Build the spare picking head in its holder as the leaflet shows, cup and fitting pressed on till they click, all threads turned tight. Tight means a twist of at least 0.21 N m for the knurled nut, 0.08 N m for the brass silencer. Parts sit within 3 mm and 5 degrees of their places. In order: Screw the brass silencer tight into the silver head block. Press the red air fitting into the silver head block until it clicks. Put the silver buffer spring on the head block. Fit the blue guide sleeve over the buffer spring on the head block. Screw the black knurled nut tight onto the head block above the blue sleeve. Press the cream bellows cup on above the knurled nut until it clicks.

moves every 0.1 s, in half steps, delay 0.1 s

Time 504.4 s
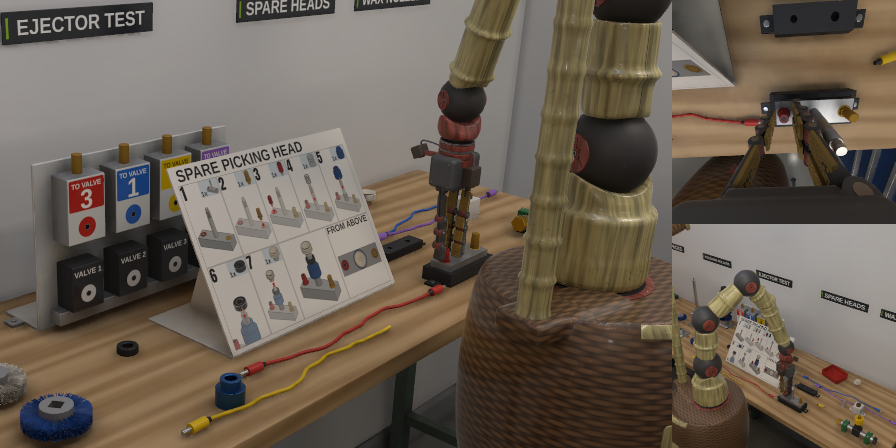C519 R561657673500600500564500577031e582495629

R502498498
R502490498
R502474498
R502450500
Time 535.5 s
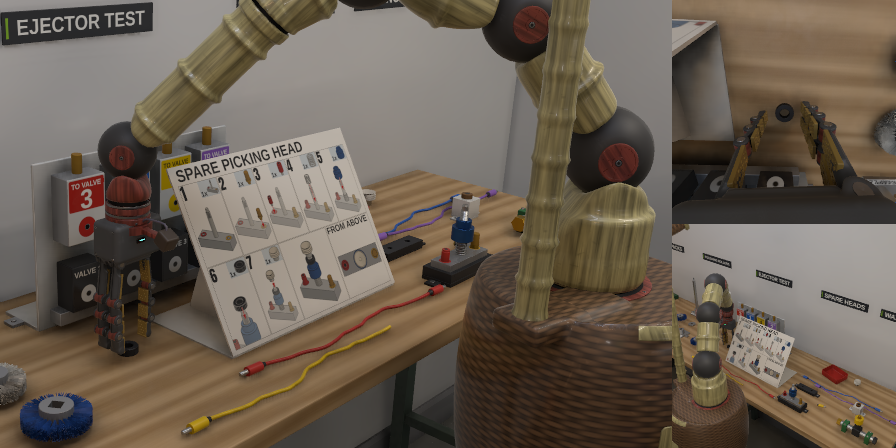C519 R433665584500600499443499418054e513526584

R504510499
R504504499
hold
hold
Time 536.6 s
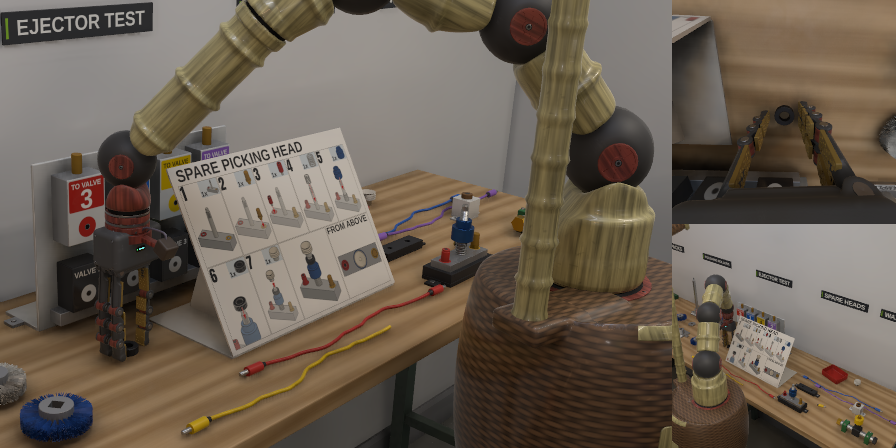C519 R433667584500600499443499418039e512528584

hold
hold
hold
R502496500500500500492
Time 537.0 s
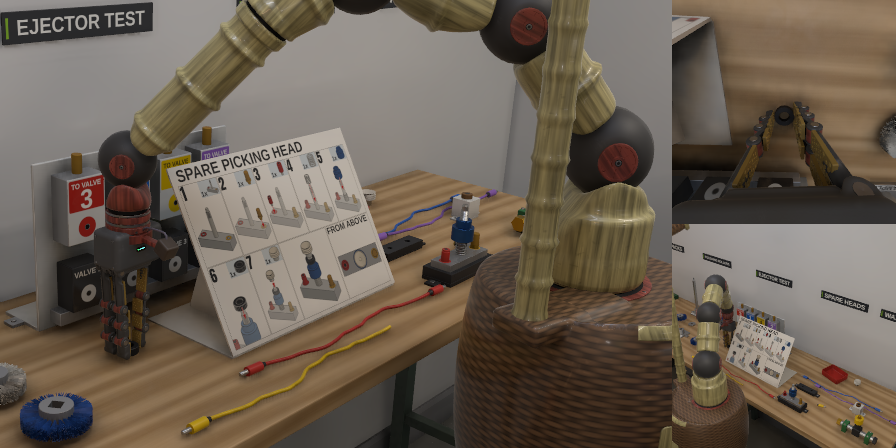C519 R433667584500600499443499418030e512528584

R504486499500494500500
R504470499500486500500
R514448496500478502500
R533430489500476500500
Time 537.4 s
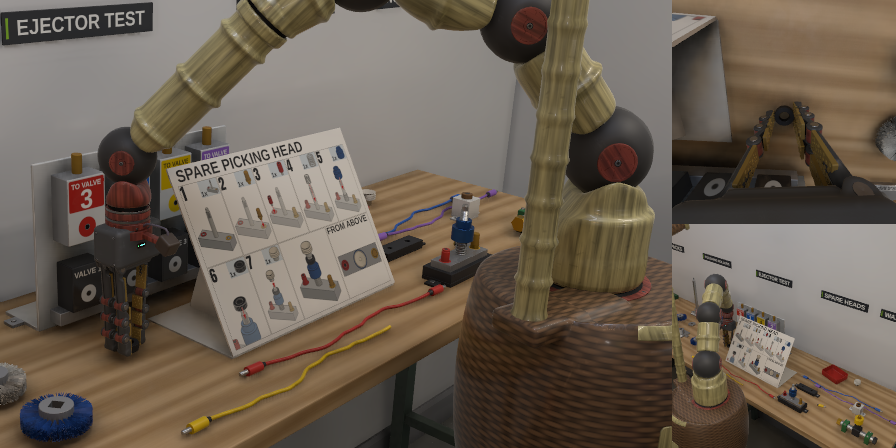C519 R433664584500600499449499414030e514524584

R556428482502474500500
R581440474502474500500
R596460468500474498500
R602474467500472498500
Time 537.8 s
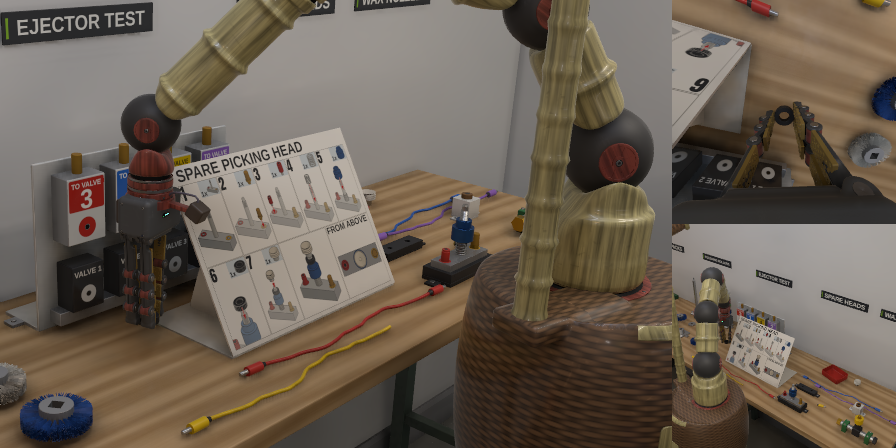C519 R446651580499600500466500406030e528509581

R606486466500470498500
R606490466500470498500
R607488472500470498500
R609486484500470498500
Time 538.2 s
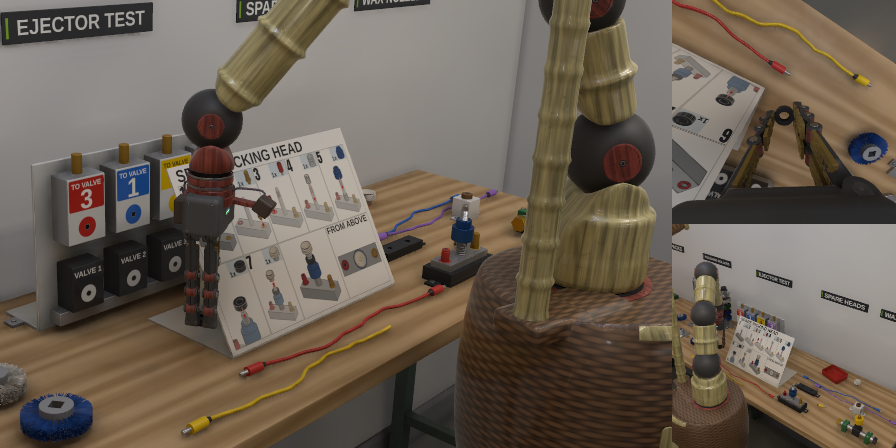C519 R468648572499600500488500401030e541500578

R609486502500470498500
R607486525500470498500
R596484547500468498500
R585484566500468498500
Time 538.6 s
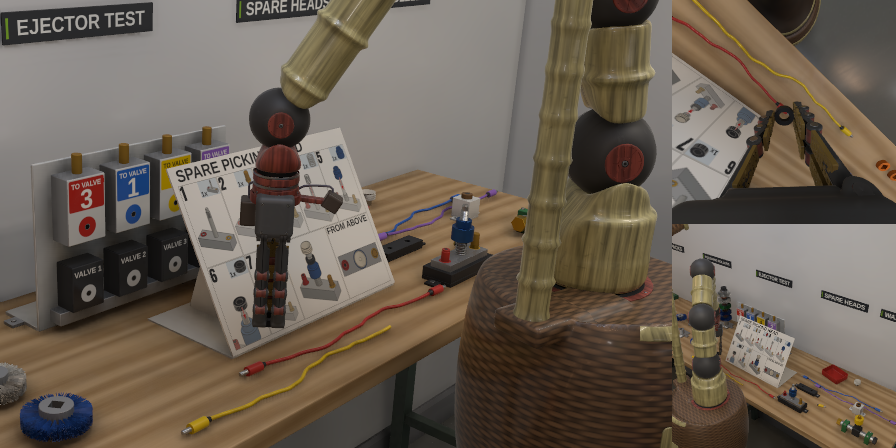C519 R488646573499600500508500400030e553493580

R574484580502468498500
R567484587502468498500
R564484590504468497500
R564484592504468499500
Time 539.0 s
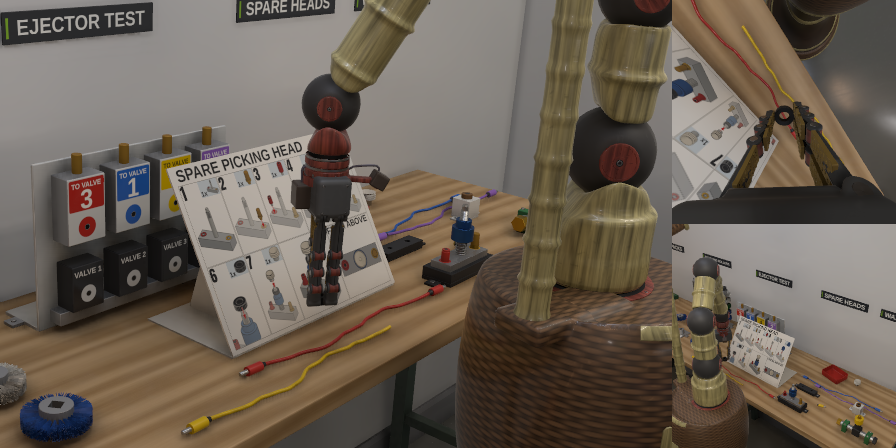C519 R506643592500600498535498406030e568487588

R564484592502468500500
R564484592502468500500
R564482594504468497500
R564484594504468497500
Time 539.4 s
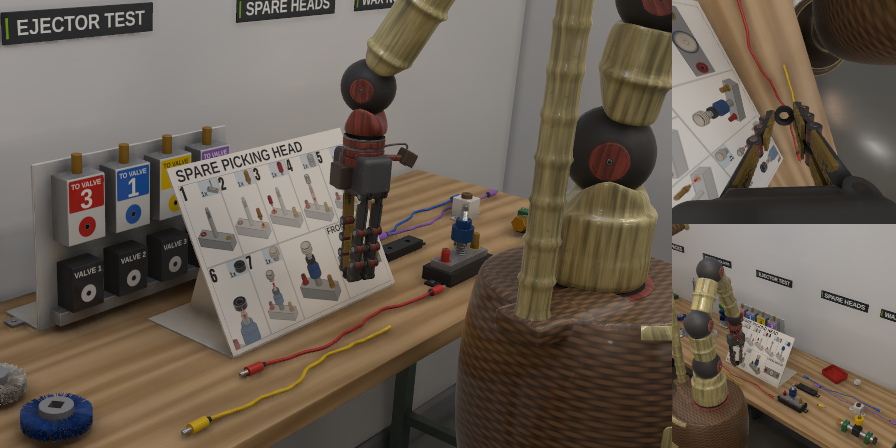C519 R520640611500600498556499417030e578484593

R562484592504468499500
R564484592504468499500
R564482594504468497500
R564482594504468497500
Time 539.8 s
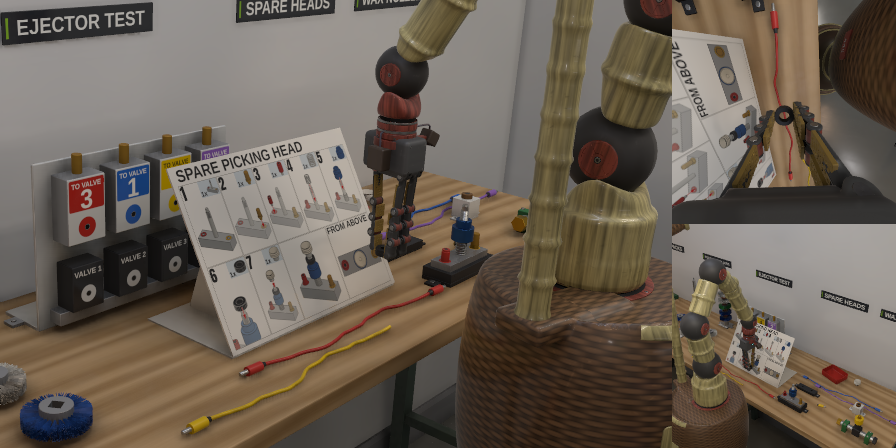C519 R531637627500600499572499431030e584483596

R562484594504470497500
R564484594504470497500
R564484594504470497500
R564482594504472497500
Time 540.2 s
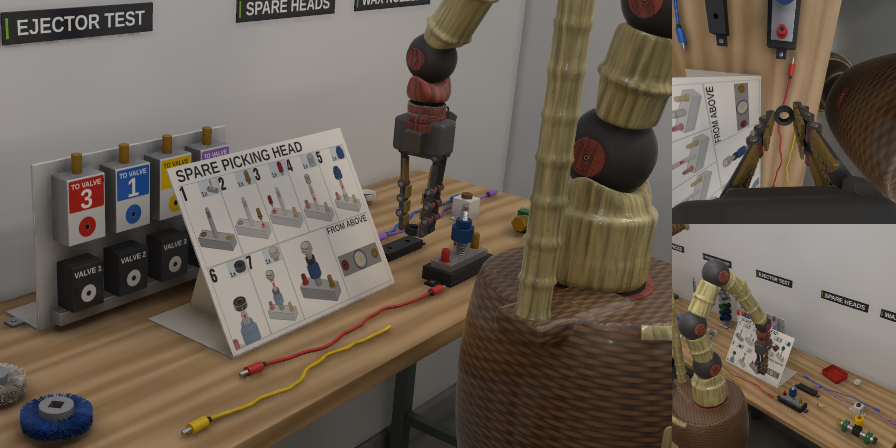C519 R545634647500600499586500450030e588482600

R566484593502472498500
R565484596502472498500
R564486592502474498500
R559486586504476497500
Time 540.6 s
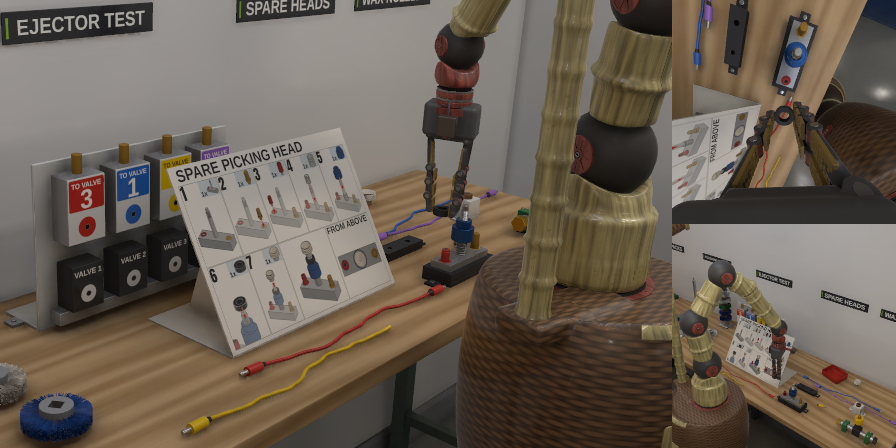C519 R558632666500600499595500469030e591483607

R551492571504476497500
R538496553502476500500
R525500535502482500500
R511502519
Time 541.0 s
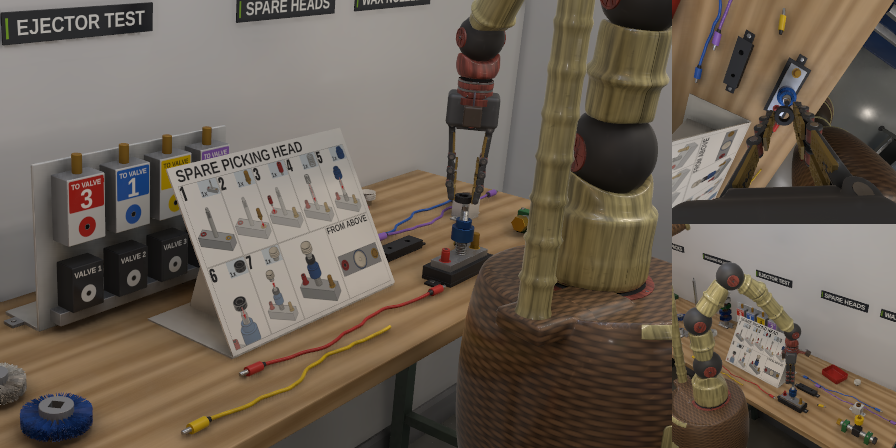C519 R569630682500600500599500489030e592484615

R505504505
hold
hold
hold
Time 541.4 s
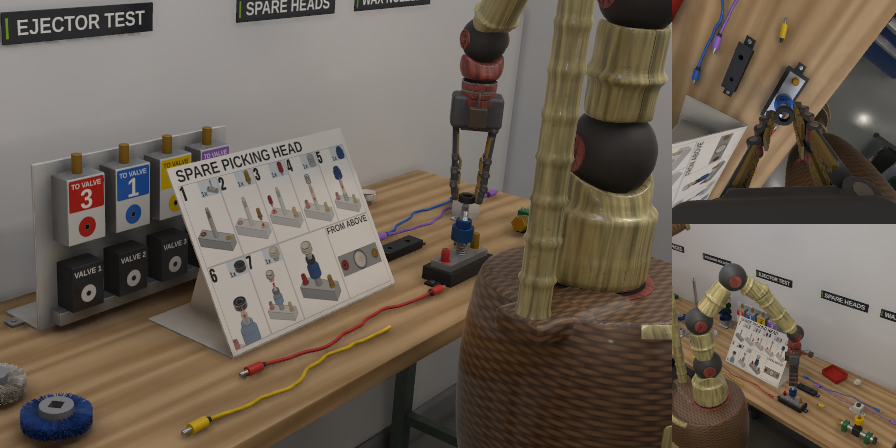C519 R570632683500600501600500490030e592485616

hold
hold
R500498498
hold
R500498498
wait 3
R502500500
R502504500
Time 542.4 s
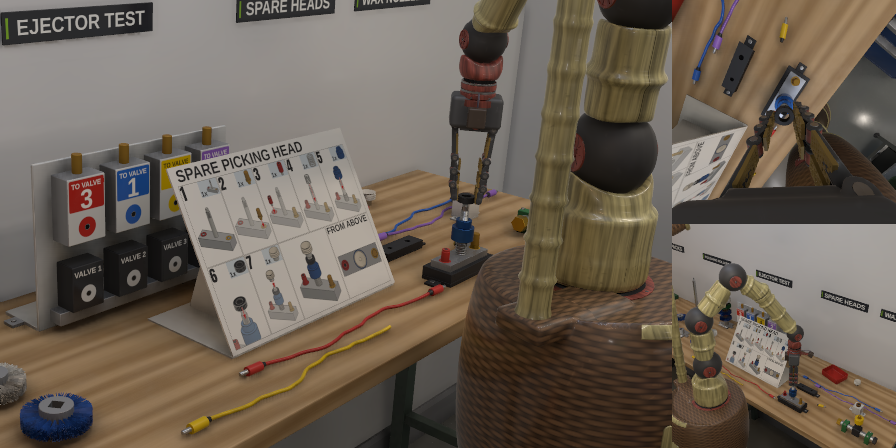C519 R570632683500600501600500490030e592485616

R502508500
R502508498
R502508498
R502508498
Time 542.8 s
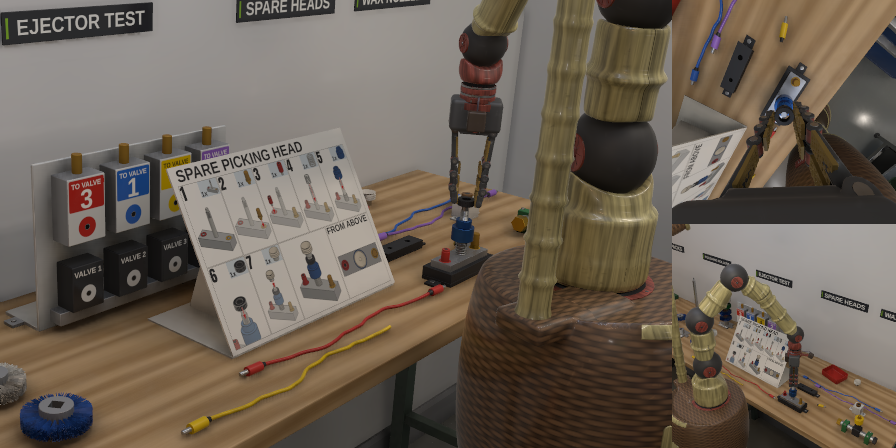C519 R570634684500600500600500490030e591486618

R502510498
R502510498
R502508498
R500508500
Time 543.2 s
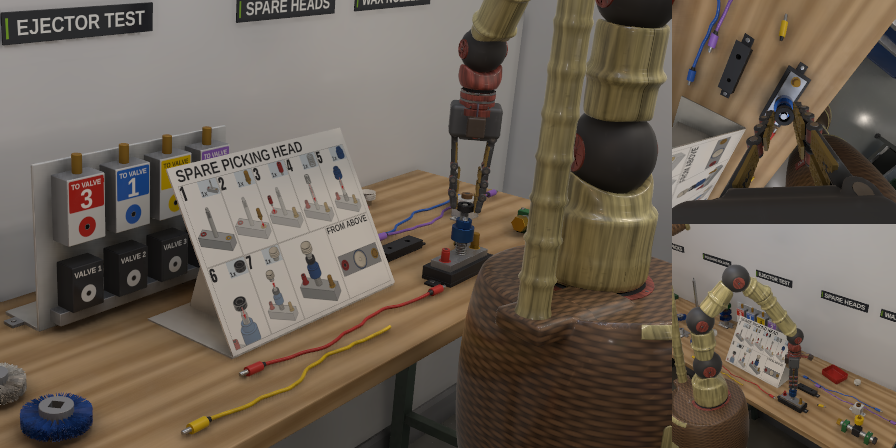C519 R570636683500600500600500490030e591487619

R500508500
R502508498
R502508498
hold
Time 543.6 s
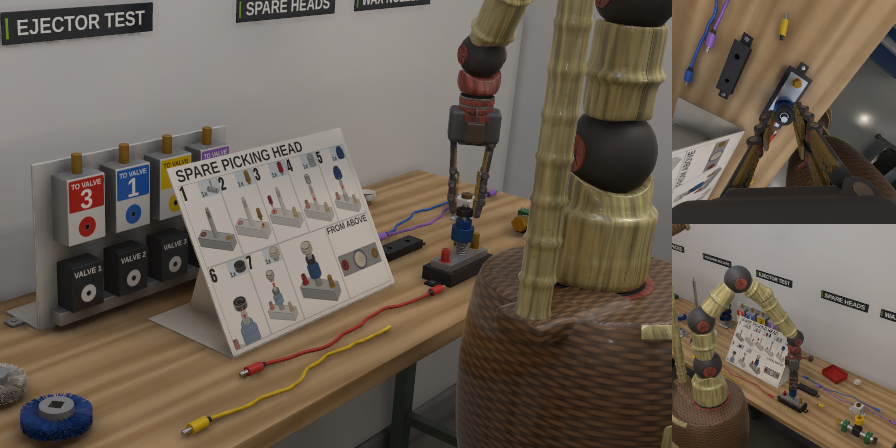C519 R570639683500600500600500490030e590488621

hold
R502502500500544500500
R502502500500588500500
R502502500500608502500
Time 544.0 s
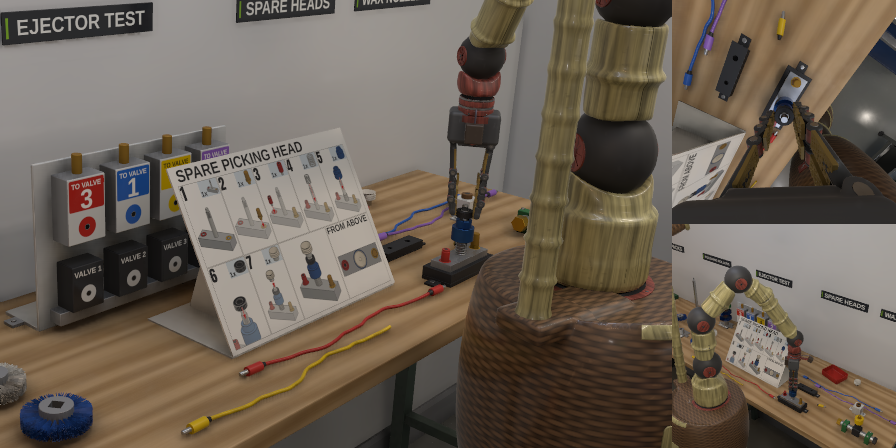C519 R570639684501600500598499479030e590488621

R502502500500610502500
R502500498500610502500
R502500498500610502500
R502500498500610502500
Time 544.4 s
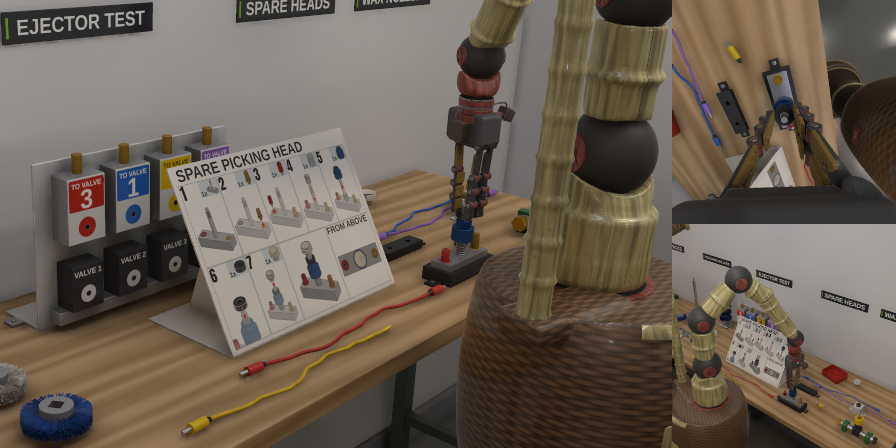C519 R570639684501600500553499415030e590488621

R502500498500610502500
R502500498500610502500
R502500498500610500500
R502500498500610500500
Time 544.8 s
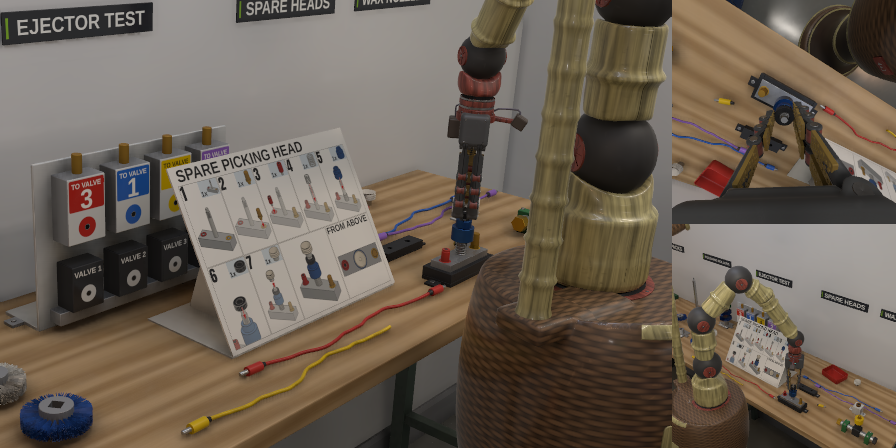C519 R570639684500600500476500403030e590488621

R502500498500610502500
R502500498500610502500
R502500498500610502500
R502500498500610502500
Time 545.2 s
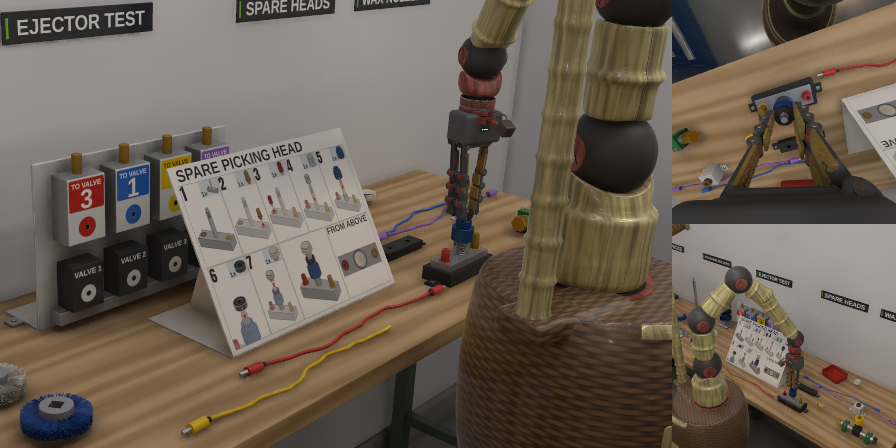C519 R570639683500600500413500450030e590488621

R502500498500610502500
R502500498500610502500
R502500498500610502500
R502500498500610502500
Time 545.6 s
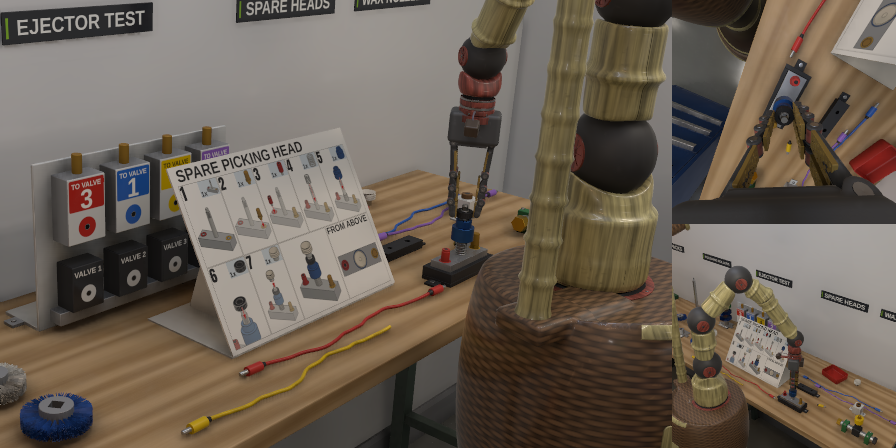C519 R570639683500600500407500538030e590488621

R502500498500610502500
R502500498500610502500
R502500498500610502500
R502500498500610502500
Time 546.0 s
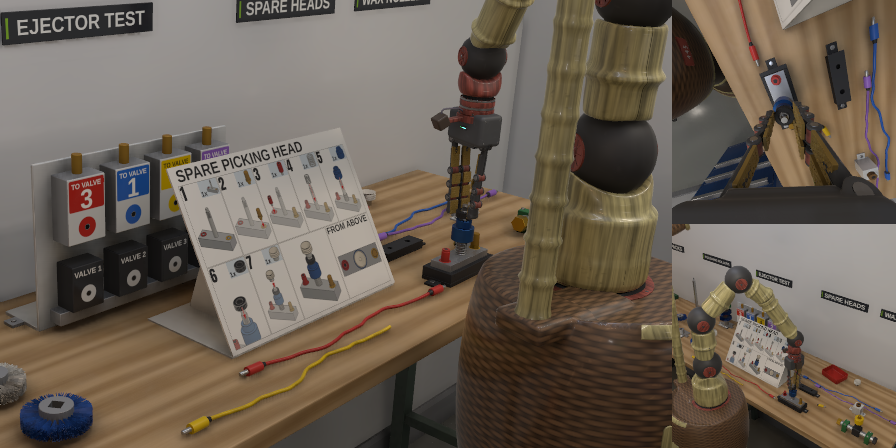C519 R570639683500600500454500589030e590488621

R502500498502610502500
R502500500502610500500
R502500500500610500500
R502500500500610500500
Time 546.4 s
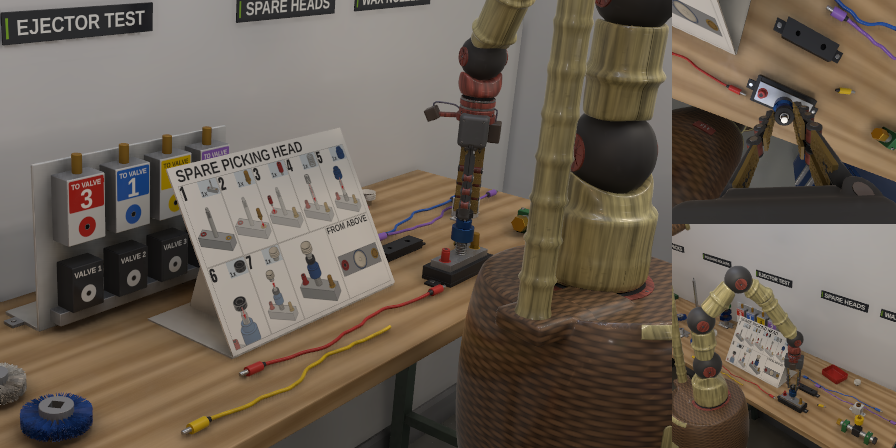C519 R570639683500600500532500595030e590488621

R502500500500604500500
R502500500500566500500
hold
hold
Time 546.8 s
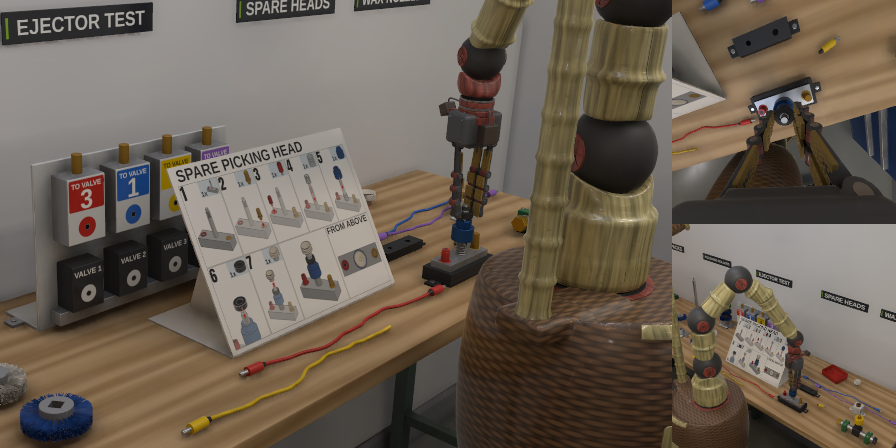C519 R570639683500600500585499553030e590488621

R502500498500502500500
hold
hold
R502498498
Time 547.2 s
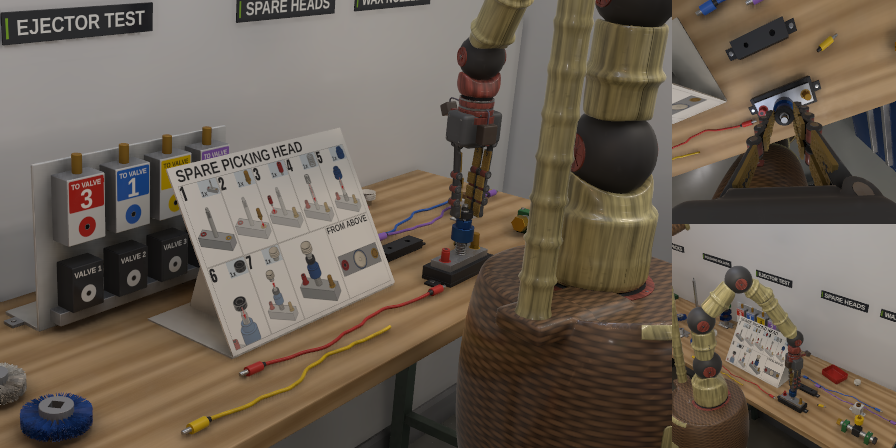C519 R570639683501600500585499552030e590488621

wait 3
R502498498500498500510
R502500498500494500508
R502500498500488500500
R502500498500476500500
R502500498500442500500
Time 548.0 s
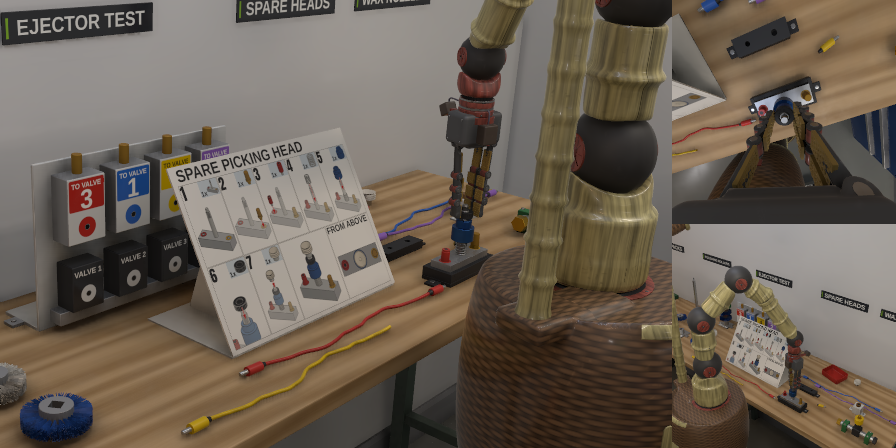C519 R570639683500600500582499558033e590488621

R502496498500408500500
R502496498500394500500
R502496498500390500500
R502498500500390500500
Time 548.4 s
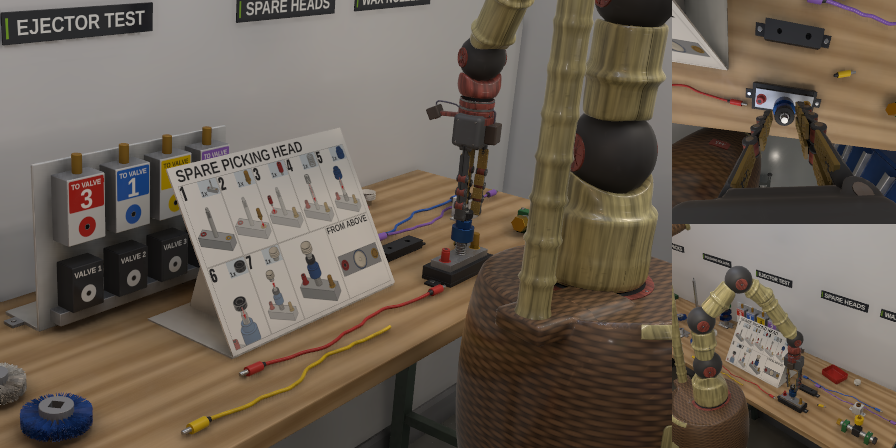C519 R570640683500600500529500596038e590488621

R502498500500390500500
R502498498500390500500
R502496498500390500500
R502496498500390500500
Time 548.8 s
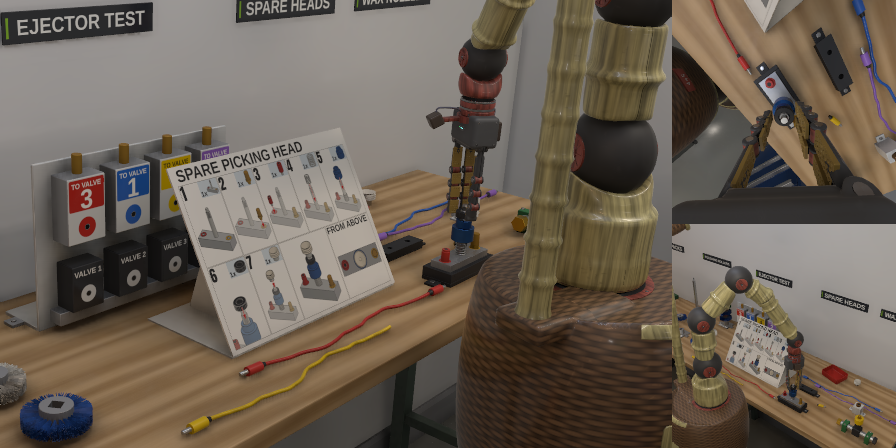C519 R570640683500600500450500586038e590488621

R502496500500390500500
R502498500500390500500
R502498500500390500500
R502498498502388500500
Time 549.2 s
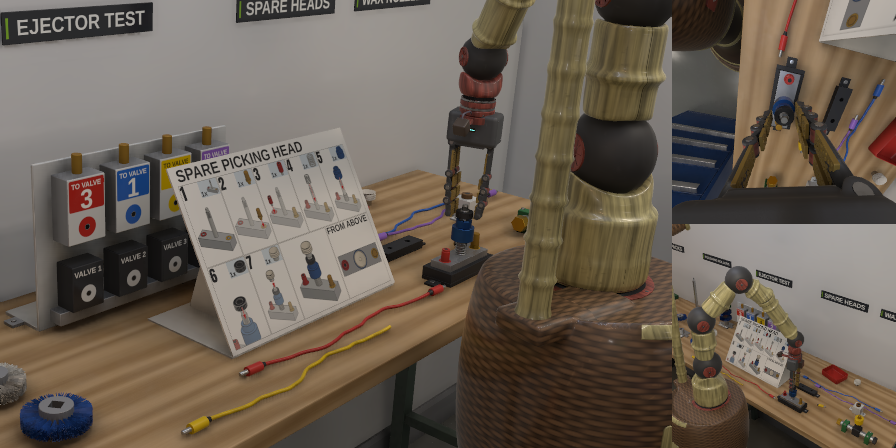C519 R570640683499600499403500522038e590488622

R502498498502388500500
R502498498500390500500
R502496500500390498500
R500496500500390500500
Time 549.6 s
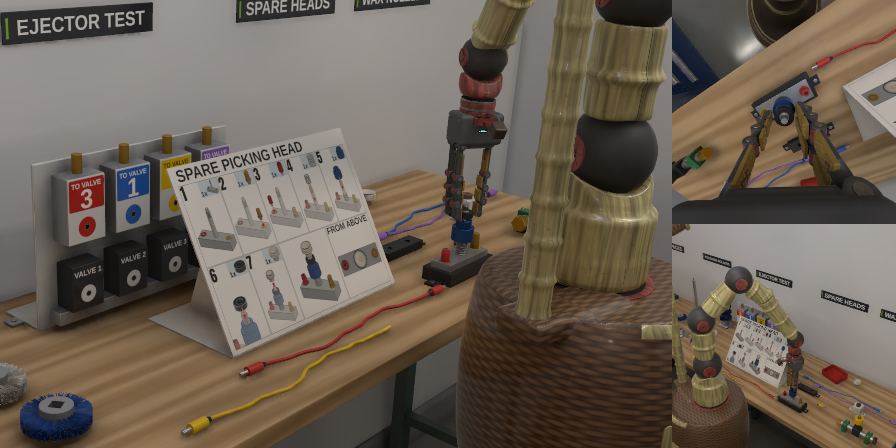C519 R570640683500600499412499452038e590488622

R500498498500390500500
R502498498502390500500
R502498498502390500500
R500496498500390500500
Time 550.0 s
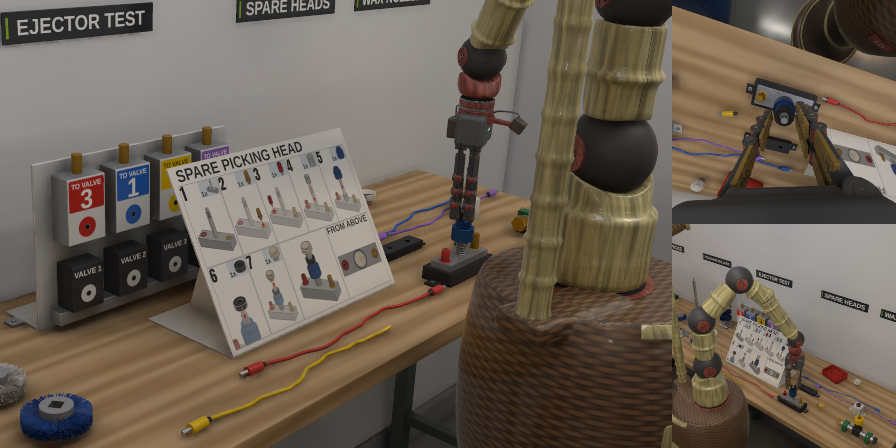C519 R570640684500600499475499403038e590488622

R500496498500390500500
R500498500500390500500
R502498498502390500500
R502498498502390500500
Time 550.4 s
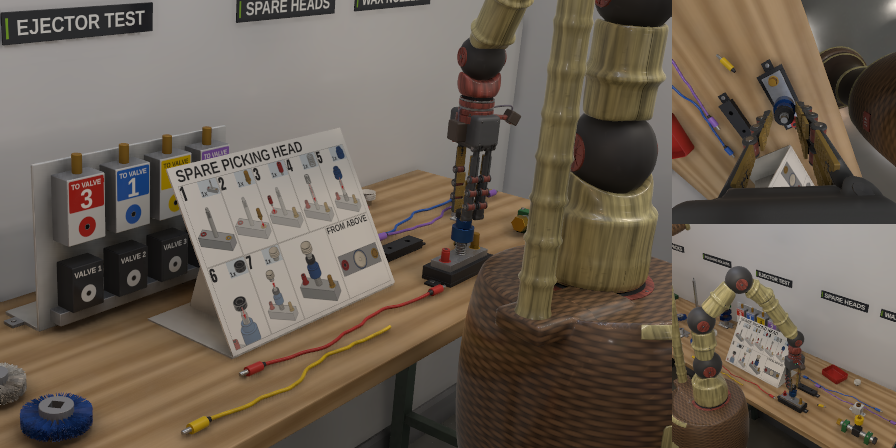C519 R570640684500600499562499421038e590488621

R502496498500390500500
R500496498500390498500
R500498498502398500500
R502498498500434500500
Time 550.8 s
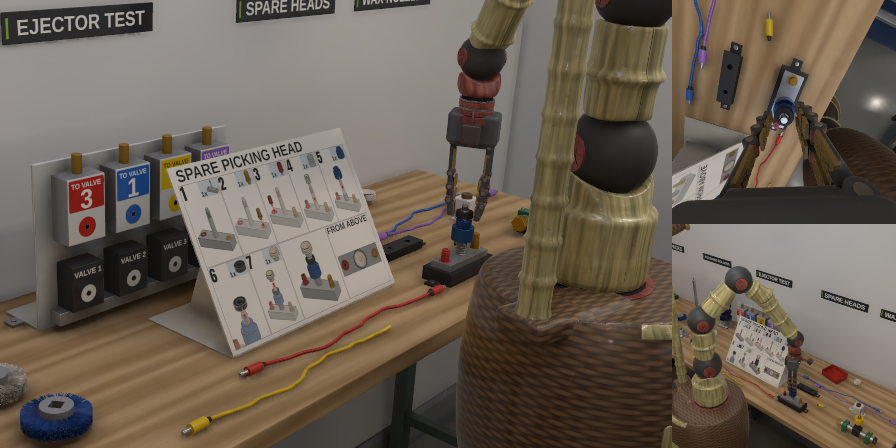C519 R570639683501600500598499481038e590488621

R504496497500476500500
hold
hold
R500498498500502500486
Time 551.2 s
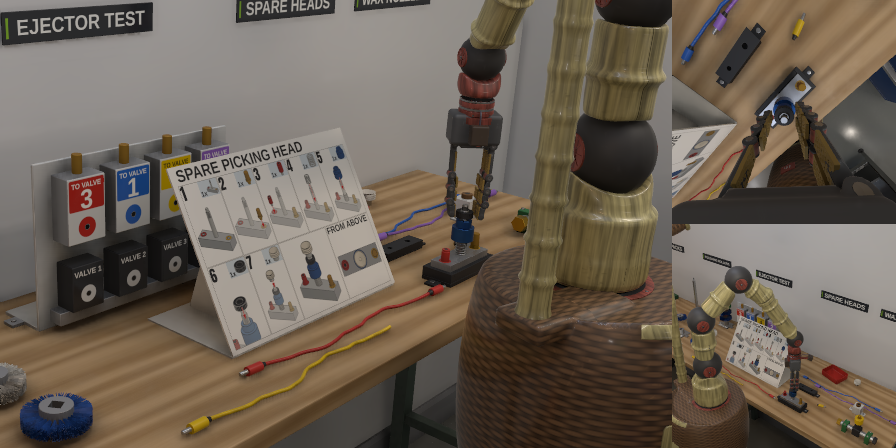C519 R570639683500600500599500510038e590488621

R500498500500506500500
R502498500500512500500
R502496498500524500500
R502496498500558500500
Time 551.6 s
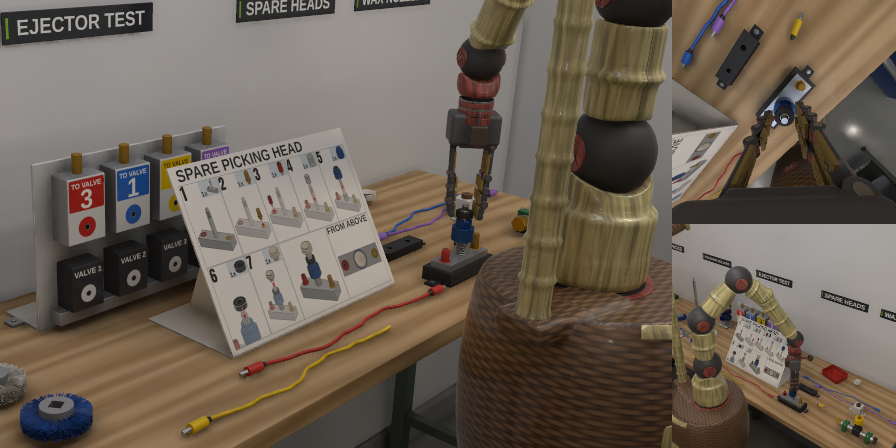C519 R570640684501600500600499506034e590488621

R502496498500592500500
R502496498500608502500
R502496498500610502492
R502496498500610500500
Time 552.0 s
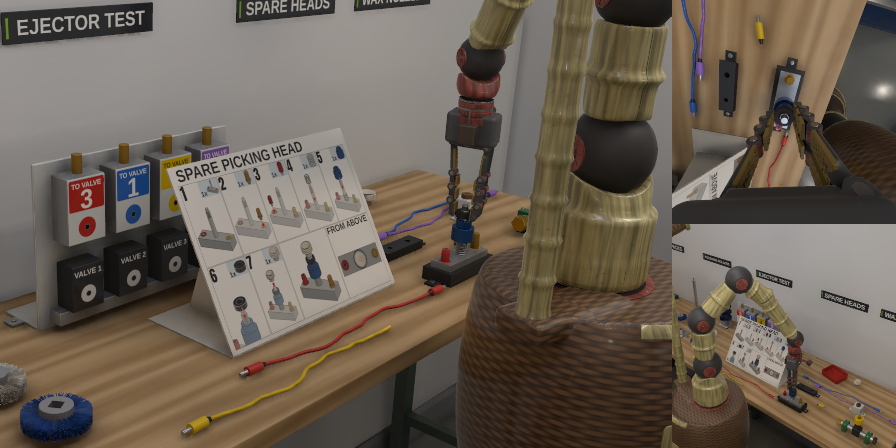C519 R570640683501600500581500441030e590488621

R502496500500610500500
R502496500500610500500
R502496498500610502500
R502496498500610502500
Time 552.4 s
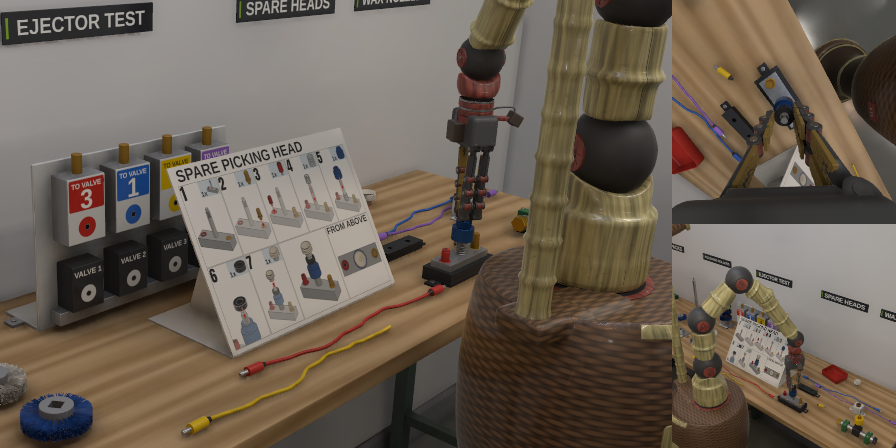C519 R570640684501600499512499401030e590488622

R502496498500612502500
R502496498500612500500
R502496498500610500500
R502496498500610500500
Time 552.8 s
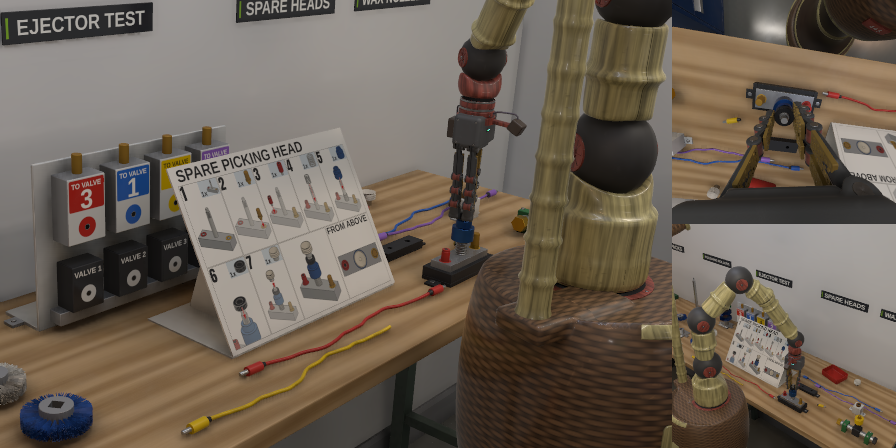C519 R570640683500600499444500417030e590488622

R502496498500610502500
R502496498500610502500
R502496498500610500500
R500496498500612500500
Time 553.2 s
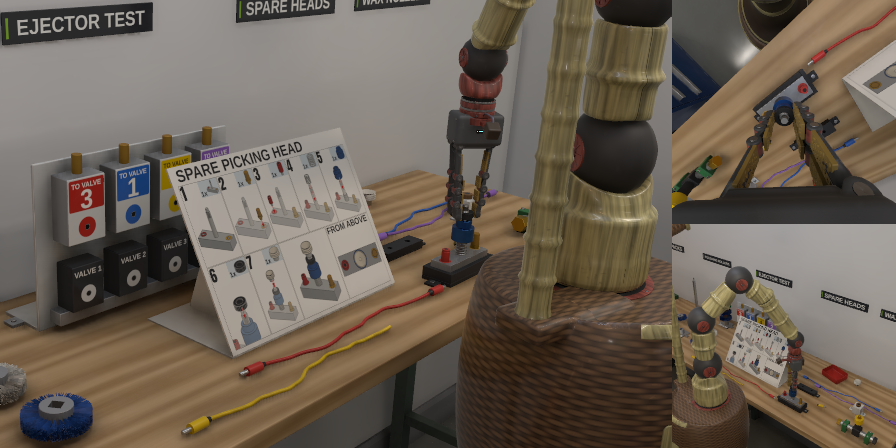C519 R570640683500600499400500495030e590488622

R500496498500612500500
R502496498500610502500
R502496498500610502500
R502496498500610500500
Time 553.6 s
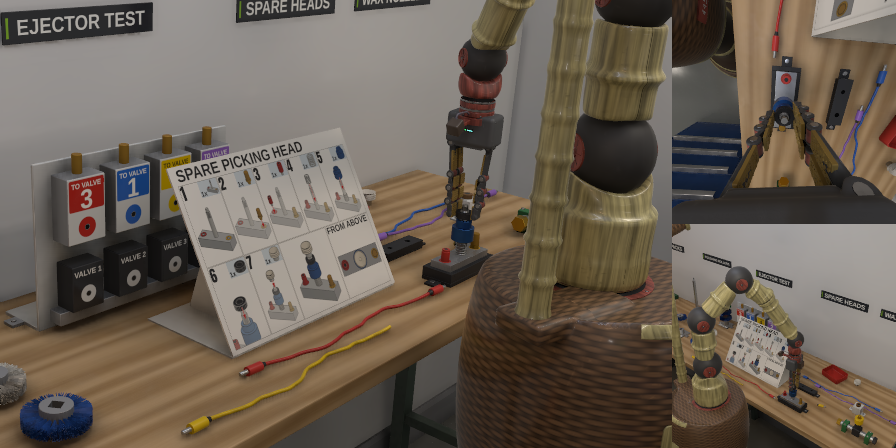C519 R570640683500600499421500562030e590488621

R500496498500610500500
R500496498500610500500
R502496498500612502500
R502496498502612502500
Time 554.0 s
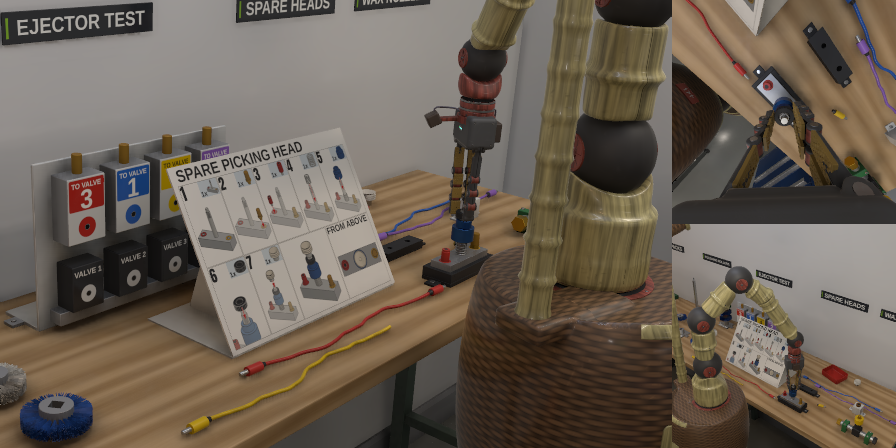C519 R570640683500600500502500600030e590488621

R502496498500610500500
R500496500500610500500
R500498500500604500500
R500496500500566500500
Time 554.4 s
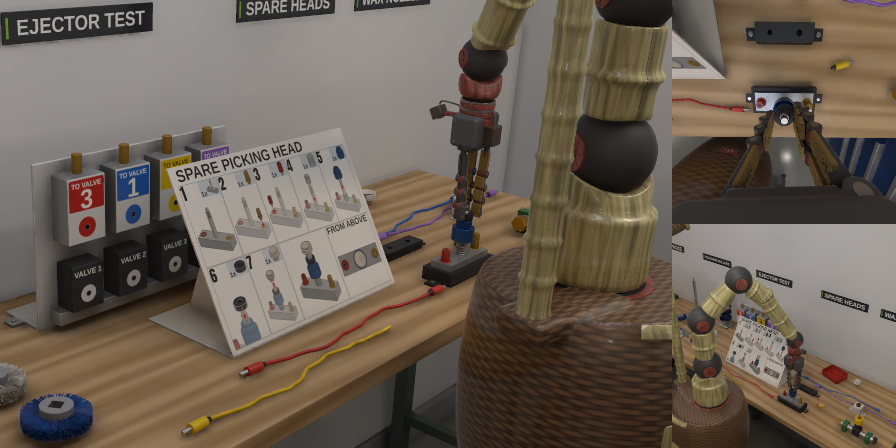C519 R570640683500600500574500567030e590488621

R502496498
hold
hold
hold
